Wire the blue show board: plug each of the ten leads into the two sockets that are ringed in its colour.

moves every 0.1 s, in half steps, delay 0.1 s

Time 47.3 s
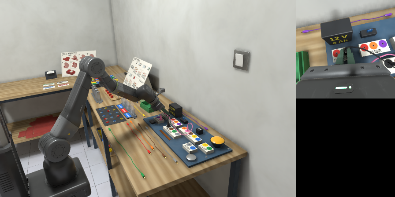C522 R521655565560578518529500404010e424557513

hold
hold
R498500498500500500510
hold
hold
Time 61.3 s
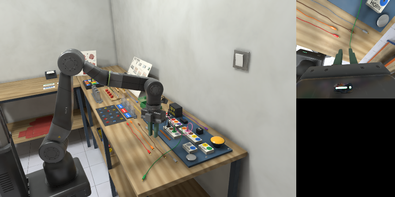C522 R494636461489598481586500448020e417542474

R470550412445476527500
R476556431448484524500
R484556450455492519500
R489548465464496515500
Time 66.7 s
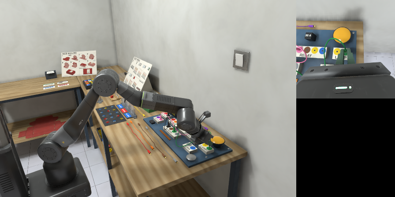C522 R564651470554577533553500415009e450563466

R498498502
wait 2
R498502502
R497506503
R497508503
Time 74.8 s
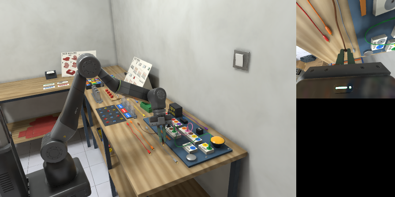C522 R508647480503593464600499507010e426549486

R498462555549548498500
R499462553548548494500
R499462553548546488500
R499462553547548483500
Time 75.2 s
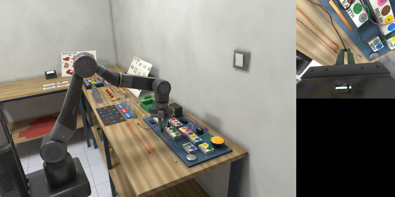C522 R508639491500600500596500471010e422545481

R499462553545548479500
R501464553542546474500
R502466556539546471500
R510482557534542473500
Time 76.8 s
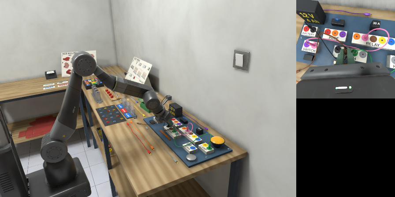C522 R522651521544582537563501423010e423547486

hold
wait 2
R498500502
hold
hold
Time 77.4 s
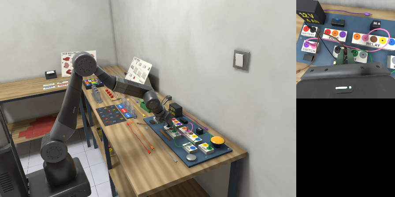C522 R522651522544582537563501423010e423547487

hold
R498500498
R497504497
R497508497
R498510500
R500514500
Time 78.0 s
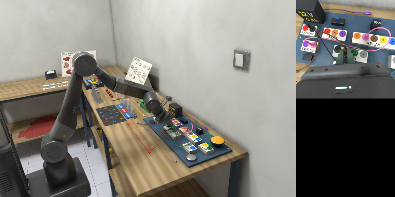C522 R522652521544582537563501423010e424547487

R498520500
R498526500
R498530500
R500530500
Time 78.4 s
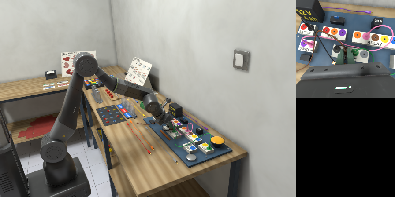C522 R522654521545581538563501423010e425548487

R498520500
R498510500
R498502500
R498500500
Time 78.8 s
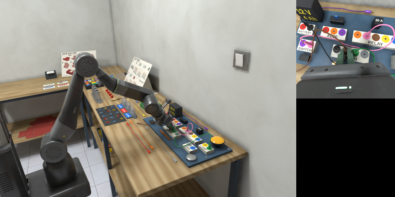C522 R522655521545581537563501423010e425548487

hold
hold
R498500500498500500510
hold
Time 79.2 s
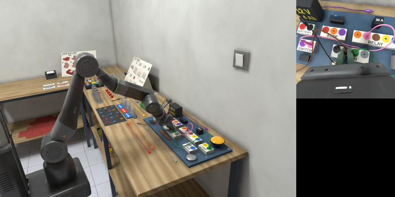C522 R522655521544582537563501423010e425548487

hold
hold
hold
hold
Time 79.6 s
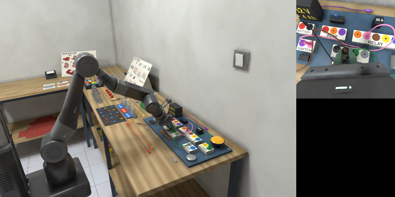C522 R522655521544582536563500423020e425548487

R491486494
R479464483
R465436472497500503500
R449412462492500507500
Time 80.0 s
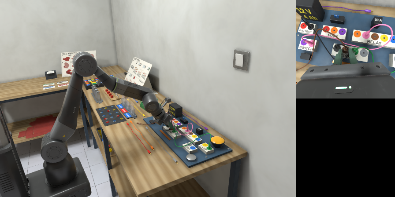C522 R519650519544582536563500423020e419544484

R439402462486508516500
R432404473482520525500
R437432497478534534500
R448470524478548538500
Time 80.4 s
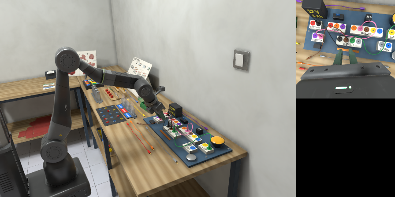C522 R507631513535591524556500417020e404538480

R460502545481556539500
R464514554485560540500
R464516554491560541500
R462518553495558542500
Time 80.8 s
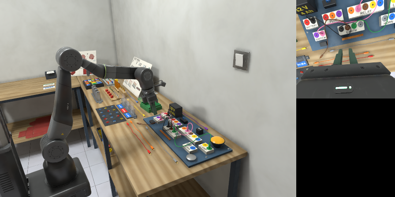C522 R498631522512599502518500402020e411542490

R462518553501558541500
R464518554506560540500
R464518554510558541500
R464522554516556542500
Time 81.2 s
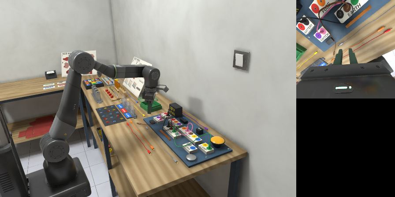C522 R490635534483598504474500403020e420548497

R465532550521550543500
R468544546527542545500
R473552539529530545500
R479556530528516541500
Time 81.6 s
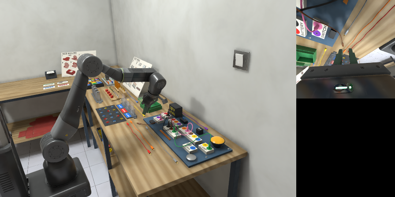C522 R483643544458586529443500418020e430554498

R486550519524508532500
R491538512520504523500
R492524509513502515500
hold
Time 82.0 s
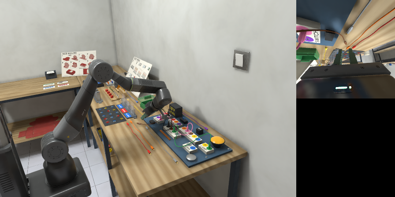C522 R481652548443569544439500421020e439561499

hold
hold
R488516508502502500505
R476534515503502503500
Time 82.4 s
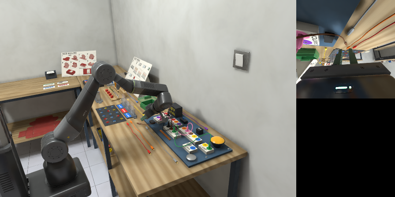C522 R480653549442568545439500421020e440561499

R473538519503502503500
R478530516503502503500
R479524512503502503500
R484522509
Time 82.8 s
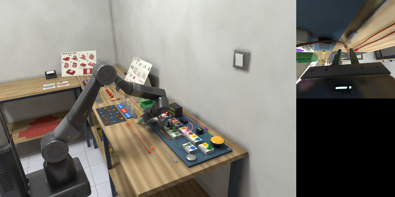C522 R476661553441565548437500422025e441563502

R488516508500502500500
R492510507
hold
R495504503
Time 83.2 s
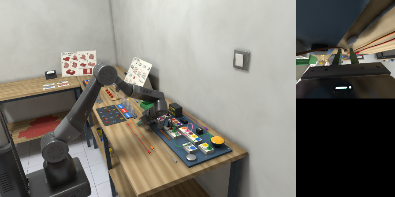C522 R474664554441565548437500423025e441564502

hold
hold
R495504503500500500475
hold
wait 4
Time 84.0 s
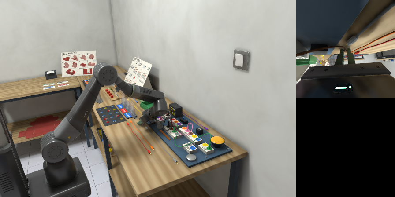C522 R474664554441565548437500423010e441564503

R500494500497498493500
R506476493487496483500
R519454479478490471500
R532438464470480459500
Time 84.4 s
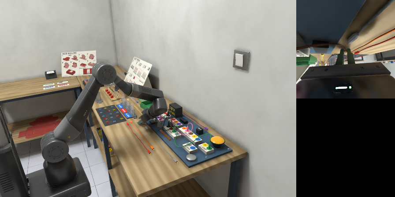C522 R475661553445572543439500421010e436559502

R547436451469470453500
R561442435472462451500
R569450425476456452500
R574452422481454453500
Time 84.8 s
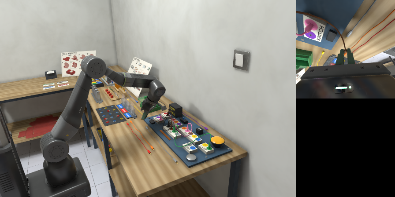C522 R486648542467593516458501409010e427553500

R574452420486452452500
R577454418490452451500
R577454418494452450500
R577454418499450449500
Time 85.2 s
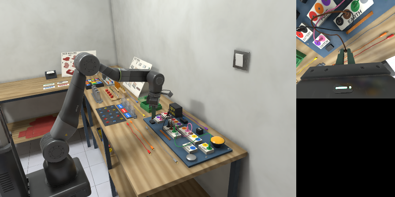C522 R502638525499600501492501400010e420547493

R575454418503450449500
R575454418507452450500
R580460421510454451500
R585470428516454454500
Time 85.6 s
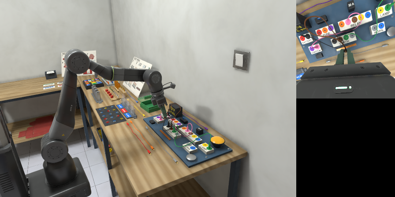C522 R518629509532594510528501404010e414542483

R585496449516460463500
R581528476512474474500
R569554502505486485500
R555560518504494493500
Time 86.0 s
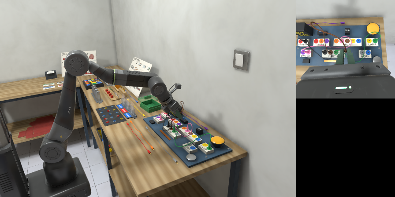C522 R536631500549583529551500414010e424546479

R540558523
R530552521500498498500
R523546517
R518538512
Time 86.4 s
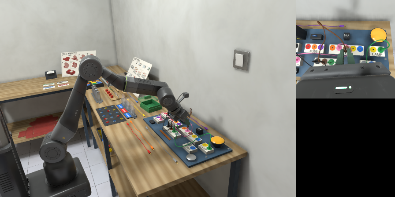C522 R545643504550581531553500415010e434552482

R512530509
R509522506
R505514503
R502504502
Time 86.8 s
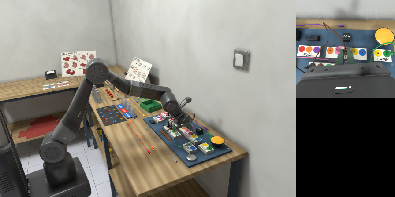C522 R548650506550581531553500415010e438555483

hold
hold
hold
R498502500
R498504500
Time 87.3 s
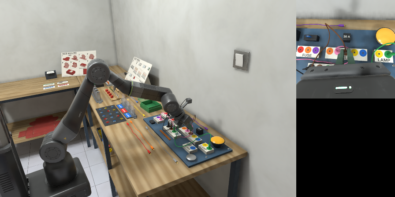C522 R548650506550581531553500415010e438555483

R498508500
R498510500
R498514500
R498520500
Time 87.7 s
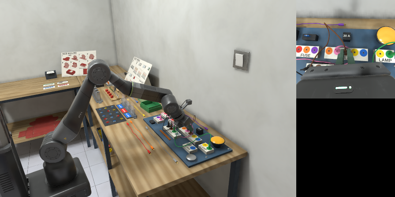C522 R548652506550581531553500415010e439556484

R498528500
R498532500
R498530500
hold
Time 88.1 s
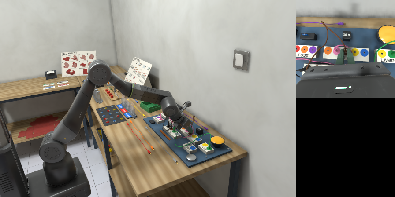C522 R548654506551580532553500415010e440557484

R498510500
R498500500
R498498500
hold
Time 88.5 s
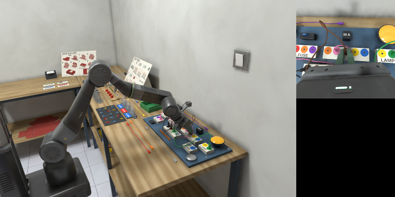C522 R548654506550581531553500415010e440557484

hold
R498498500500500500510
hold
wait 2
R491488496
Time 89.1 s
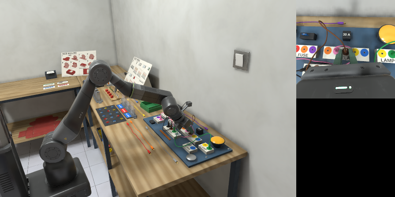C522 R548654506550581531553500415020e440557484

R478468487500500502500
R462440478497502503500
R447414468494502507500
R433404467491506514500
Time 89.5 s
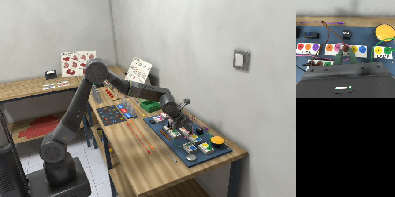C522 R543646503548582530552500415020e431550481

R426406474487516524500
R428428491485530530500
R436462511487546534500
R445492527488556536500
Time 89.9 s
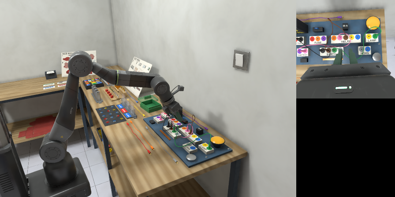C522 R528629499537592516538501408020e419544481

R452508535491560535500
R453514537495560534500
R453516537501560535500
R455514537505560536500
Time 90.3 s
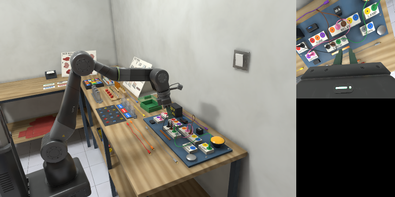C522 R518630506515599499495500400020e423547488

R456514536509558535500
R454514535511558533500
R454514535516560532500
R455514537518560528500
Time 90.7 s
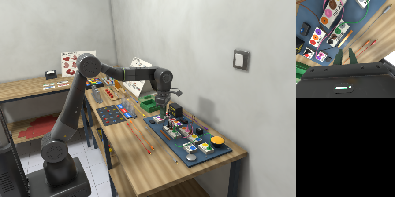C522 R509634514491599505453500412020e427550490

R455514537521560527500
R454516535525558526500
R456522536531556525500
R458530536538548524500
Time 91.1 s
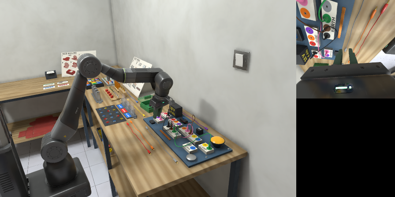C522 R499638522478593528420499440020e426549487

R460544532544536524500
R466552525546524522500
R473554519543512519500
R481544514535506516500
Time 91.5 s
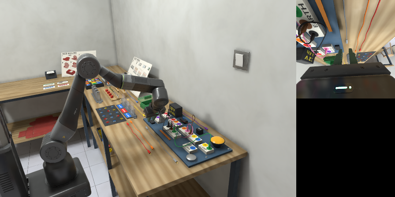C522 R492647528474575560408499461020e431551483

R486534509529502510500
R491520506517500506500
R495508503
hold
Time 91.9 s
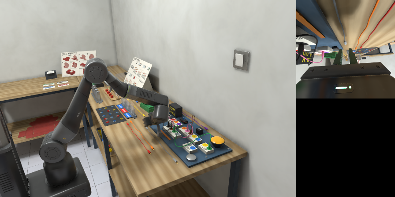C522 R490654530470562573408500462020e437554482

R498500500500500500500
hold
R494508507502500500500
R490520520504498501500
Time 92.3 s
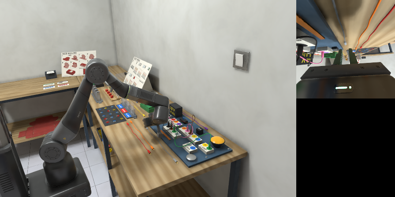C522 R489654530470561573408500462020e438555482

R487530530506498501500
R488532528506498501500
R489528522
R490522518502500500500
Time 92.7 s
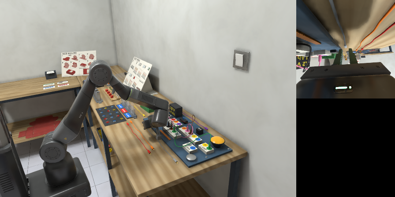C522 R487660536468558575408500461020e441558485

R490516516502500500500
R494512511
R496506507
R497504503
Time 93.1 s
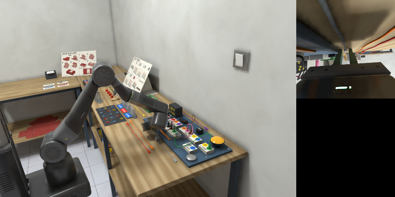C522 R486663539468557575408500460020e443559486

hold
R497504503500500500500
hold
R497504503500500500480
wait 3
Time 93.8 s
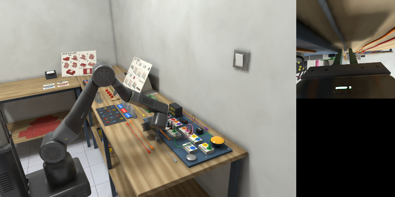C522 R486663539467557575408500460015e443560486

hold
hold
R500494500493498496500
R501478496481496492500
